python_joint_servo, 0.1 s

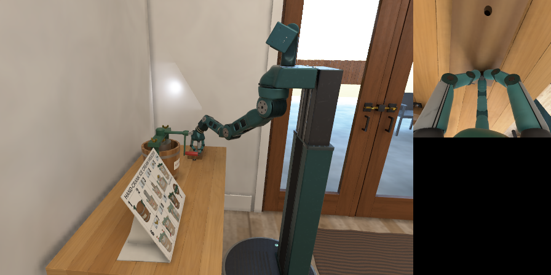R joints 55 49 48 26 -67 137, 458 -465 42, 0 0 -100, -96 28 0, 8, tips 0 -13 151, 11 6 152, -11 6 152. Torso joints 561. Base. Camera 294 1113 710, 6 -94 -33, -100 -7 1
arm.servo_j([0.962, 0.848, 0.845, 0.457, -1.161, 2.392])
arm.gripper.move(0.008)
arm.move_thumb(0.000, -0.013, 0.151)
arm.move_index(0.011, 0.006, 0.152)
arm.move_middle(-0.011, 0.006, 0.152)
torso.move(0.561)
base.move(0.000, 0.000, 0.000)

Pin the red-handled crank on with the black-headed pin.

arm.gripper.move(0.000)
arm.move_thumb(0.000, -0.002, 0.146)
arm.move_index(-0.005, -0.003, 0.142)
arm.move_middle(0.006, -0.004, 0.142)
